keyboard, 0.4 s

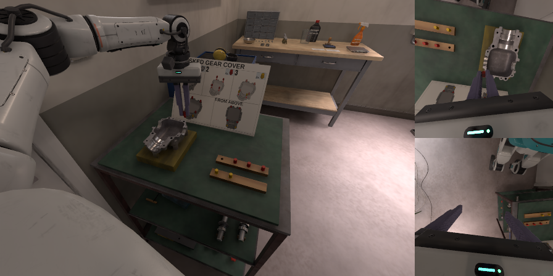R 404 187 41, 0 100 0, -83 0 56, 128. L -84 328 531, 1 100 -1, -100 1 4, 11. Base. Head 34 41. Camera 1358, 0 65 76, 100 0 0

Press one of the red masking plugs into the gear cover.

L> a67 f16 w49 x11
